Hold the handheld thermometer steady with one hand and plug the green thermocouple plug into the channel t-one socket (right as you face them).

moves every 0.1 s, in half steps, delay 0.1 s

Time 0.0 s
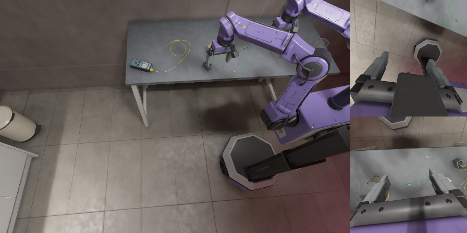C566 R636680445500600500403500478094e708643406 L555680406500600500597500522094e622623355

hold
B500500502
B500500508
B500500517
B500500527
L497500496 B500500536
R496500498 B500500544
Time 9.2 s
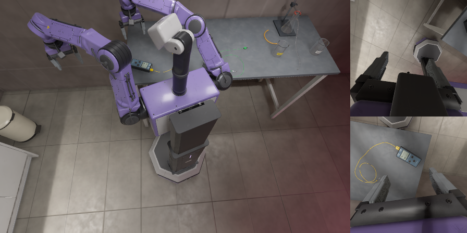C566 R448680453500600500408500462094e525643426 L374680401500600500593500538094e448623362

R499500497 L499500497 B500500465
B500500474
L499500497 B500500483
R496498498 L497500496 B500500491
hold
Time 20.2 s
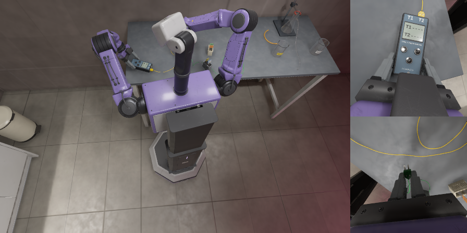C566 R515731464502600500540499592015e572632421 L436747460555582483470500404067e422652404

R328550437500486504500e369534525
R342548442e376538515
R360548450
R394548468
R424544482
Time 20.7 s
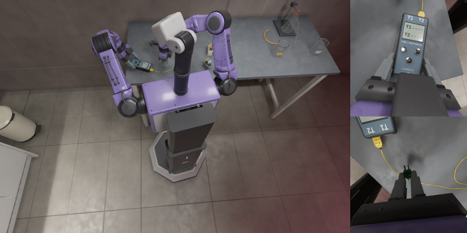C566 R484741453501600500529500596015e547639426 L436747460555582483470500404067e422652404

R449532496
R463520503
R473508505
R482504505
hold
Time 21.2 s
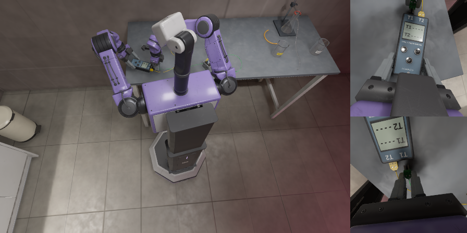C566 R472747451500600500529500596015e537645428 L436747460555582483470500404067e422652404

hold
hold
hold
R496500500
R492500503
R489502504
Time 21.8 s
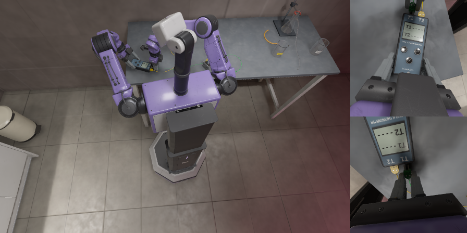C566 R471747452500600500529500596015e537645428 L436747460555582483470500404067e422652404

R487502505
R487500505e496512509
R489500504e500514513
R492500503
hold
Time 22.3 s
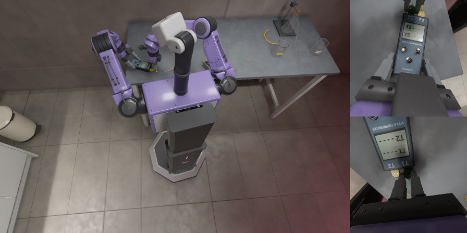C566 R469748452500600500529500596015e536647429 L436747460555582483470500405067e422652404

L503500499
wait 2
R492500503
R489500504 L505500498
R484500506
R480500506 L508500497
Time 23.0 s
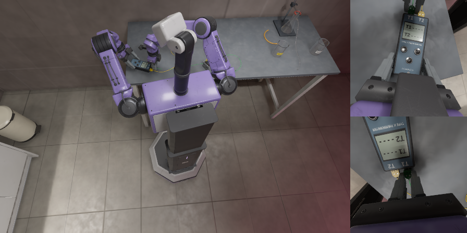C566 R468748453501600500529500596015e536648430 L435747460555582484470501405066e422652404

R477500507 L512504499498500499490
R476500509 L512504499498500499490
R477500507 L512504497498500499490
R477500507
hold
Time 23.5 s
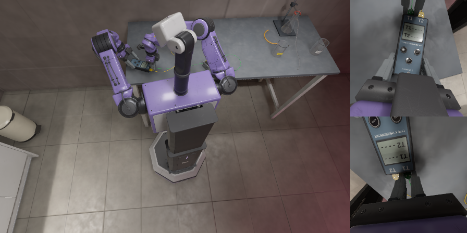C566 R466748453502600499529500596015e533650430 L435746460554582483470500405064e422652404

L514504498
R484500506
hold
hold
L517504497499500497500
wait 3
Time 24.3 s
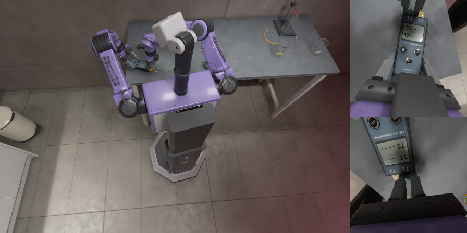C566 R465748453502600499529500596015e533650430 L435746460554583484471500404064e422651403

R492500503
R500500500
R508500497
R513500495
R512500497
R508498497
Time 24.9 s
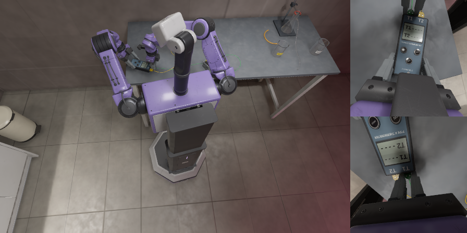C566 R467748453501600500529500596015e534649431 L436746459554582483470500405064e423651403

hold
hold
hold
R500500500
R502500501500498500514
R501500503500500500505
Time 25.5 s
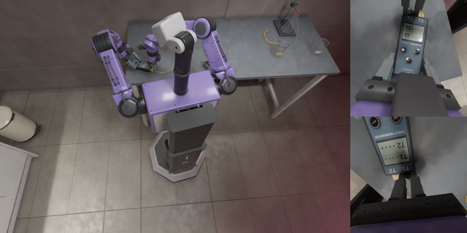C566 R468748453500600500529500596015e536649431 L437746459555582483470500405064e423651403

hold
R502500501500500500500
R504500500
R512500497
R523498493
R532498488
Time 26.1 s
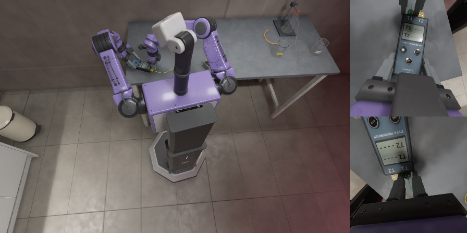C566 R468748453500600501529500596020e536648431 L437746459555582483470500405064e423651403

R536500488
R529500489
hold
hold
hold
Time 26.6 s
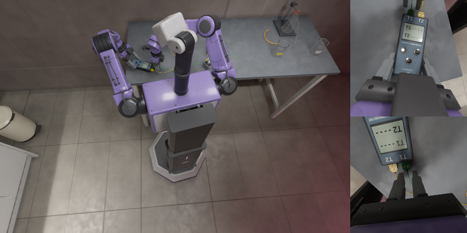C566 R473747452500600500529500596020e540646430 L437746459554582483470500405064e423651403

hold
hold
hold
R498502504
hold
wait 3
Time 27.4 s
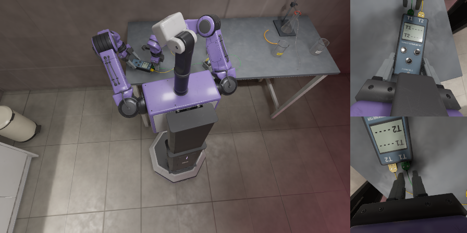C566 R473747452500600500529500596020e540646431 L437746459554582483470500404064e423651403

R503486499 L498504499498500499530
R505468498 L496500500
R511438496e525468481 L488482503
R515414496500500500515e533458471 L477454507
R519398493 L461420513
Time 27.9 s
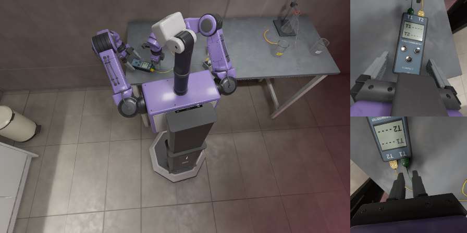C566 R474742452500600500529500596020e542644430 L436746460555582483470500405094e423651403

R519394491500500500538 L449396516
R519410493 L445390518
R513432495 L451402515e487486481
R510460498 L466434511
R504480500
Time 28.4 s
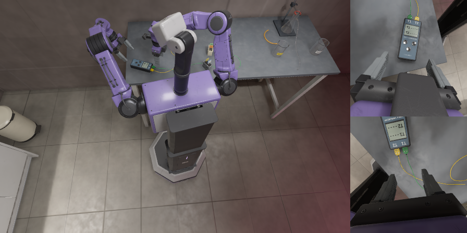C566 R477724450500600501529500596060e550636424 L427727462555582483471500404094e419648399

hold
R500498500
hold
hold
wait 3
L503500499
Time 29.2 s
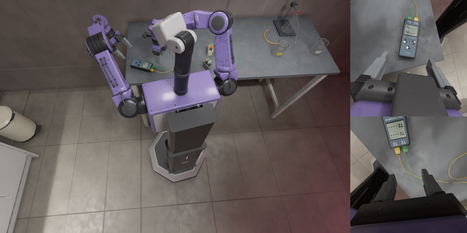C566 R478722450500600500529500596060e551635423 L425724463555582483470500404094e419648399

hold
hold
hold
hold
hold
hold
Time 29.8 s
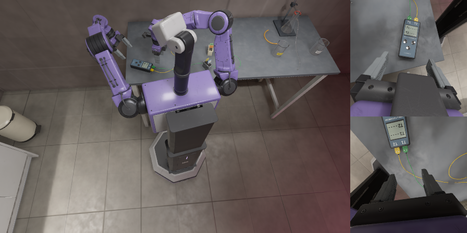C566 R478722450500600500529500596060e551635423 L425724463555582483470500404094e419648398

hold
hold
hold
hold
hold
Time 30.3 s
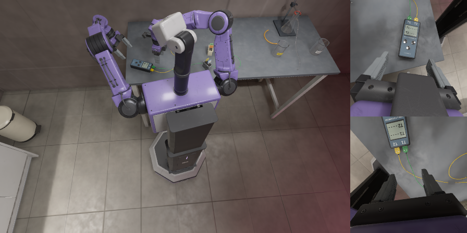C566 R478722450500600500529500596060e551635423 L425724463555582483470500404094e419648398

done
